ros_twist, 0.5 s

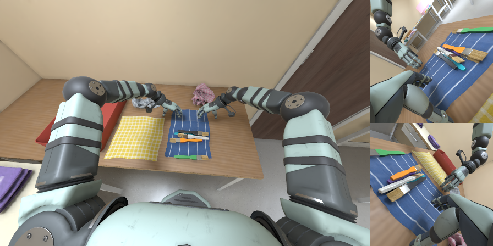R 579 -86 63, 0 1 -100, -1 100 1, 81, tips 12 -10 103, 18 89 104, 3 89 105, -11 90 102. L 573 122 63, -1 0 -100, -5 100 0, 81, tips 12 10 103, 17 -87 105, 4 -90 105, -10 -90 102. Base. Head 5 55. Camera 130 7 639, 57 5 -82, 9 -100 0

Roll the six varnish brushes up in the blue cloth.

right_twist: {linear: {x: -0.024, y: -0.016, z: -0.002}, angular: {x: 0.00, y: 0.00, z: 0.00}}
right_gripper: {position: 0.073}
right_thumb: {thumb_x: 0.000, thumb_y: 0.020, thumb_z: 0.002}
right_index: {index_x: 0.001, index_y: -0.013, index_z: 0.002}
right_middle: {middle_x: 0.000, middle_y: -0.009, middle_z: 0.000}
right_ring: {ring_x: 0.000, ring_y: -0.010, ring_z: 0.001}
left_twist: {linear: {x: -0.032, y: 0.013, z: -0.002}, angular: {x: 0.00, y: 0.00, z: 0.00}}
left_gripper: {position: 0.073}
left_thumb: {thumb_x: 0.000, thumb_y: -0.018, thumb_z: 0.001}
left_index: {index_x: 0.000, index_y: 0.014, index_z: 0.000}
left_middle: {middle_x: 0.000, middle_y: 0.012, middle_z: 0.000}
left_ring: {ring_x: 0.000, ring_y: 0.009, ring_z: 0.001}
cmd_vel: {linear: {x: 0.000, y: 0.000}, angular: {z: 0.000}}
head: {pan: 0.00, tilt: 0.00}
